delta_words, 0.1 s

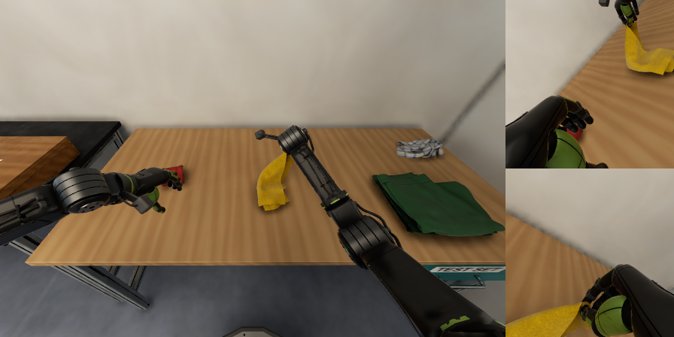R 147 460 587, 10 96 26, 32 -28 91, 0, tips 17 44 122, 20 58 125, 2 49 127, -13 47 122, -27 49 109. L -237 434 342, 5 99 16, -34 17 -92, 60, tips 15 -10 125, 21 -84 126, 4 -85 125, -12 -85 122, -27 -87 109. Base. Head 0 43. Camera 1403, 0 68 73, 100 0 0

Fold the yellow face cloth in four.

R right 15 down 17 away 12 tipnear 2 tipleft 1t502523488i500485494m503490494r500501500l500500500 L right 0 close 1t500500500i500500500m500500500r500500500l500500500 B500500500
